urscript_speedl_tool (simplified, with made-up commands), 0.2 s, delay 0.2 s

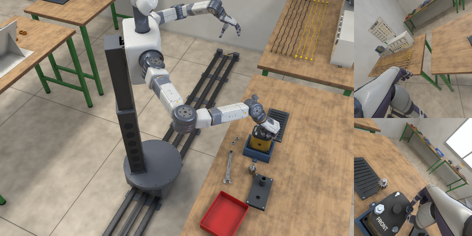R 412 1189 991, 0 100 0, 99 0 -12, 11, tips 16 28 124, 16 66 125, 7 42 70, -10 40 63, -22 40 57. L 297 1074 1717, 0 100 0, -99 0 -17, 96, tips 15 12 123, 21 -106 124, 4 -106 125, -13 -107 122, -28 -104 102. Base. Camera 1372, -2 73 69, 100 3 0

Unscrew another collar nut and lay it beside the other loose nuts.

right: speedl(in_tool([0.000, 0.001, -0.002, -0.02, 0.01, 2.15]), a=5)
right: rq_move(225)
right: set_thumb([0.000, 0.000, 0.000])
right: set_index([0.000, 0.000, 0.000])
right: set_middle([0.000, 0.001, 0.005])
right: set_ring([0.000, 0.000, 0.005])
right: set_little([0.000, 0.000, 0.000])
left: speedl(in_tool([0.000, 0.000, 0.000, 0.00, 0.00, 0.00]), a=5)
left: rq_move(0)
left: set_thumb([0.000, 0.000, 0.000])
left: set_index([0.000, 0.000, 0.000])
left: set_middle([0.000, 0.000, 0.000])
left: set_ring([0.000, 0.000, 0.000])
left: set_little([0.000, 0.000, 0.000])
set_base([0.000, 0.000, 0.00])
